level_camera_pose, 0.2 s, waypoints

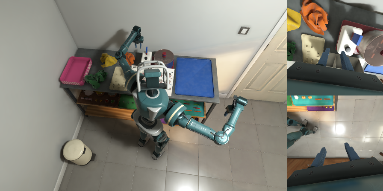R 631 1295 603, -1 100 0, 100 1 8, 60. L -107 1274 1373, -1 100 -1, 99 1 -16, 36. Base. Camera 1578, -4 85 52, 100 4 0
R658824401499600500600501508060 L473819593499600499599501484036 B500500500

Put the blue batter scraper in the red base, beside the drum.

L464817589499600498599501484050
